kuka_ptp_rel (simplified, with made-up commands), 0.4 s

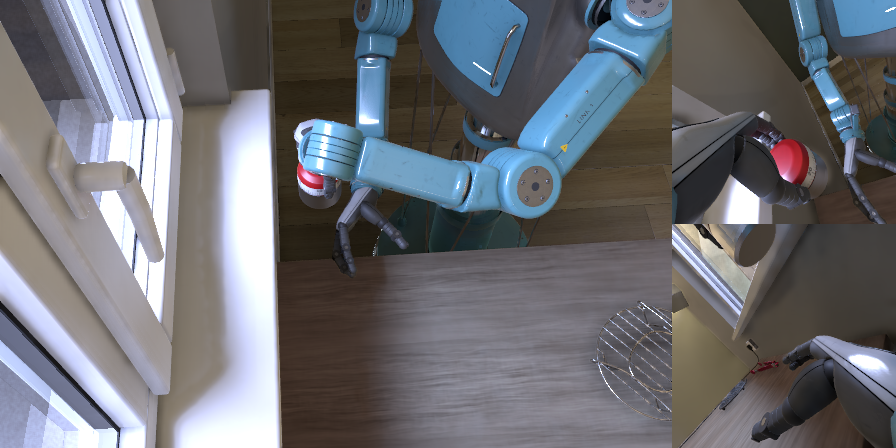R joints 29 -3 -72 45 -138 -26 -105, 432 177 966, 5 99 -9, 100 -5 0, 93, tips 15 -7 124, 21 101 125, 4 101 125. L joints 66 19 -42 71 85 -97 -58, 497 94 1185, 0 0 -100, 20 98 0, 63, tips 15 -6 124, 21 -84 125, 4 -84 125. Torso joints 488. Camera 830 672 2154, -27 -43 -86, -85 53 0

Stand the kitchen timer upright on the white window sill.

R: GRIP(93.2)
L: PTP_REL {A1 7.77, A2 -5.57, A3 -0.29, A4 -6.31, A5 -10.73, A6 8.48, A7 22.85}
L: GRIP(48.4)
